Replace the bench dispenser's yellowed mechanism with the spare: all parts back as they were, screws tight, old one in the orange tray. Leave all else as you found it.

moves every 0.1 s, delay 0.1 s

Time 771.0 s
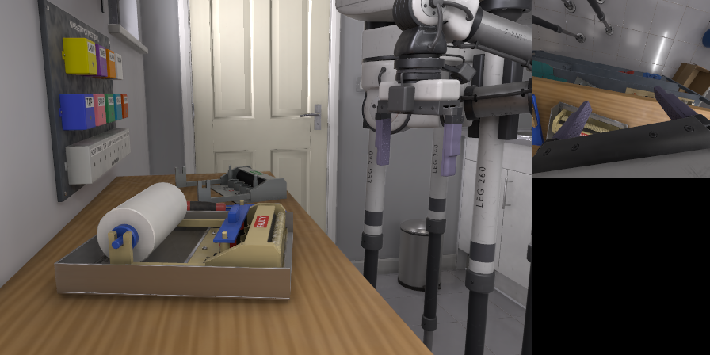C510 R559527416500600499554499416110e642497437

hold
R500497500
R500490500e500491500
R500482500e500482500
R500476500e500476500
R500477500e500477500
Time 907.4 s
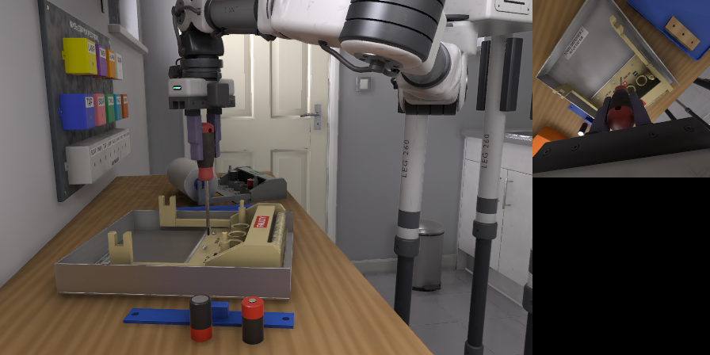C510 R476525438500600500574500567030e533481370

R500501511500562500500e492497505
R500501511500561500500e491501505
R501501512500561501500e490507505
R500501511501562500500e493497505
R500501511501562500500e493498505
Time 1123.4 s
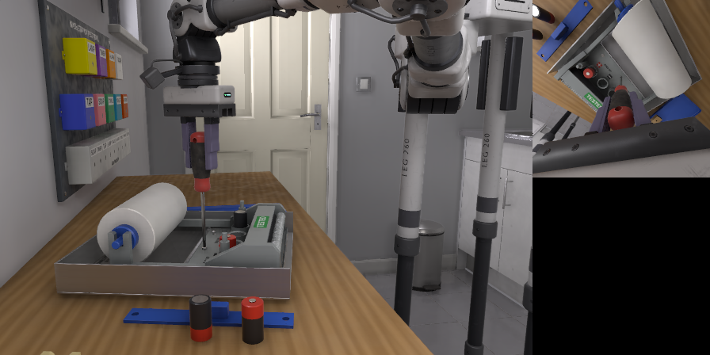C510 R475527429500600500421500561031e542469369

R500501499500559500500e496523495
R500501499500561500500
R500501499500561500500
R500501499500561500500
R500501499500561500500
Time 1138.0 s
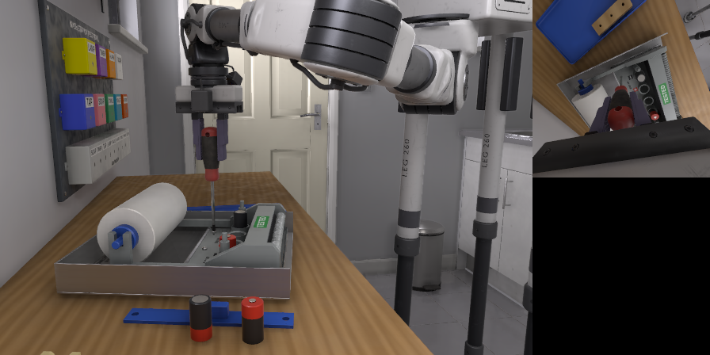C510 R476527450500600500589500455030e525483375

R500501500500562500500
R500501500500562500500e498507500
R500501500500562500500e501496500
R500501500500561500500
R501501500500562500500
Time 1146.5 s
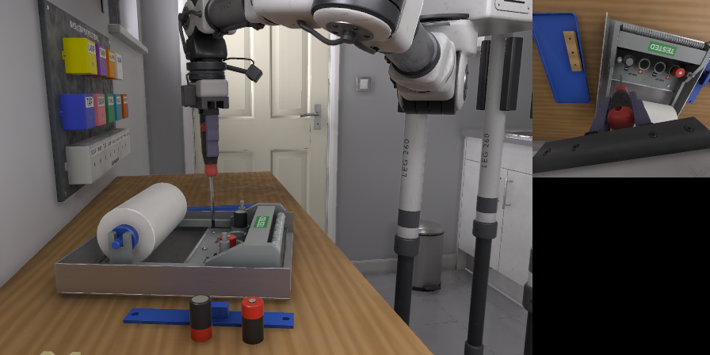C510 R476525449500600500554500416030e528471376

R500501499500440500500
R501501499499440500500
R501500500500440499500e503487504
R501500500500441500500e501499500
R500500500500441500500e499505499
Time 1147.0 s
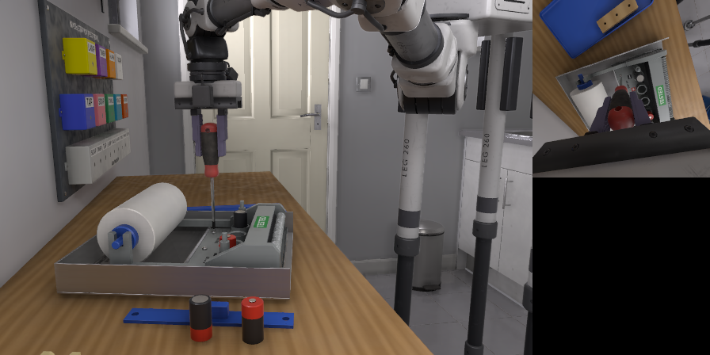C510 R477525449500600500600500505030e530465377

R501500500500440500500
R501500501500440499500e499500501
R501500501499440499500e499499501
R500501501499440500500e497507499
R500501501499440500500e499501500
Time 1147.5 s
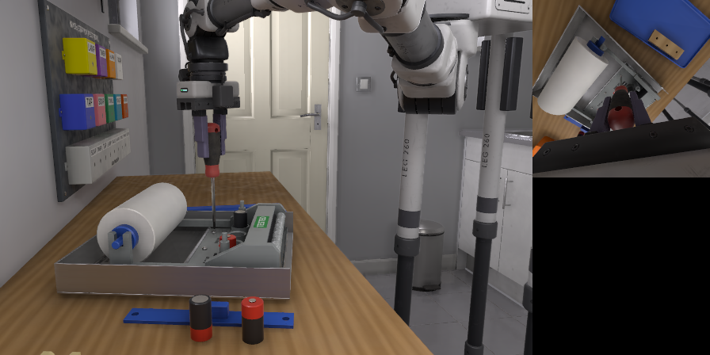C510 R477525449500600500545500589030e530465377

R500500502500440500500e500497501
R500500501500440500500e500498501
R500500501500440500500e501496501
R500500500500440500500e499503500
R499500500499444499500e499500500
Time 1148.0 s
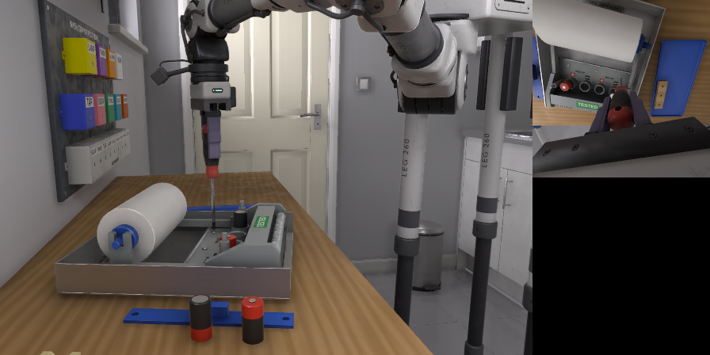C510 R477525450500600500445500583030e530464377

R500501501500463499500
hold
R500500500500497500500
hold
hold
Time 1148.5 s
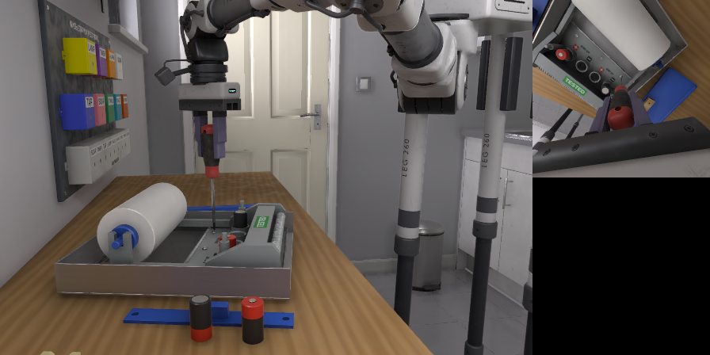C510 R476526450500600500421500561030e530464377

hold
R499501500
R499503500
R500505501500502500500
R501504500500512500500
R500502500500524501500
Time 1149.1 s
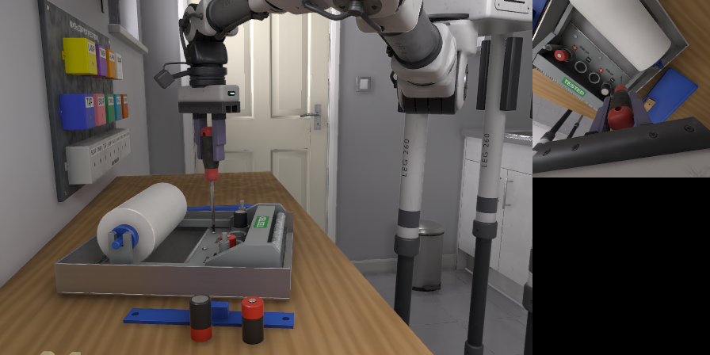C510 R476527450500600500425500566031e529465377

R500501499500540501500
R500501499500553500500
R500501499500559500500
R500501499500561501500
R500501499501561501500e496522497
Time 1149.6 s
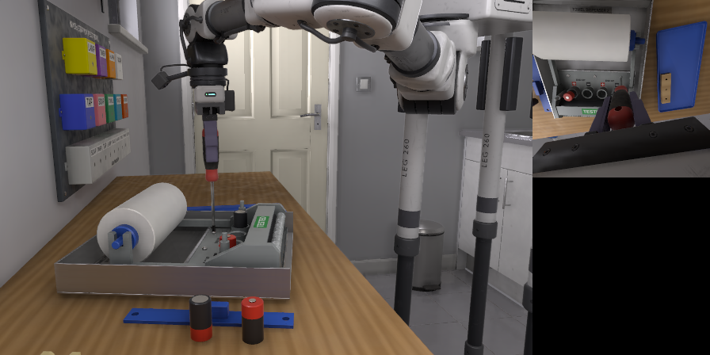C510 R477527450500600500502500600030e527473376

R500501499500561500500
R499501499500561500500
R499501499500561501500
R499501499500560501500
R499501499500560501500
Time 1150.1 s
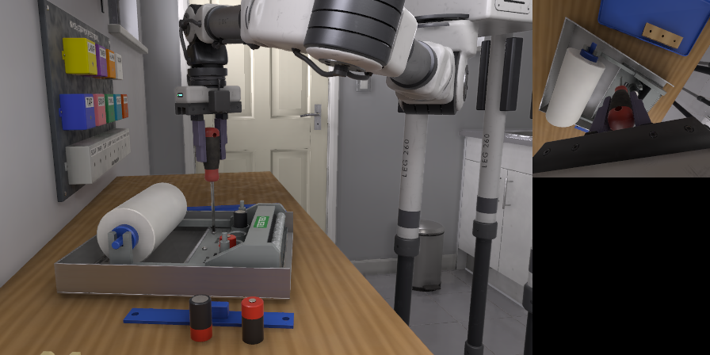C510 R477527450500600500589500546030e525482375

R499501499500561501500e500501500
R499501499500561501500
R499501500500561501500
R499501500500560501500e499500501
R499501500500560500500e501493500
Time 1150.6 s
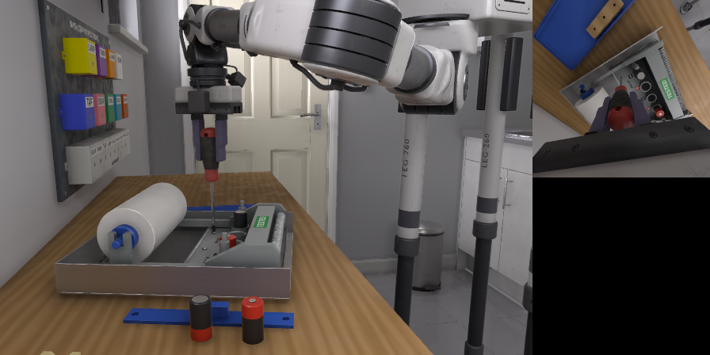C510 R476527450500600500584500445030e525484375

R499501500500560501500
R499501500500561501500
R500501500500561501500e501497500
R500501500500560501500e502492500
R500501501500560501500
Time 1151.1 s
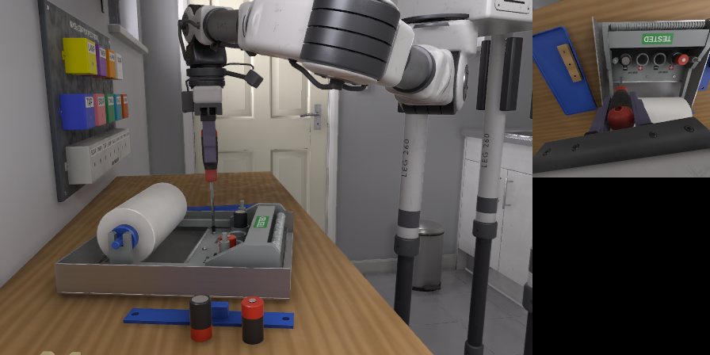C510 R476527450500600501493501400030e525482375

R500501501500561500500
R500501500500557500500
R500501500500537500500
R500501500500515501500
R500501500
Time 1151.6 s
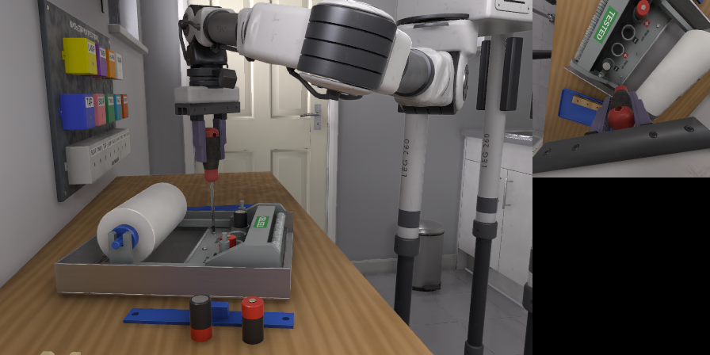C510 R476527450500600500427500432030e524487375

R500501500500500500500
hold
R500500500499497500500
R500495500499486500500
R500490499500472500500
R500491499500456500500
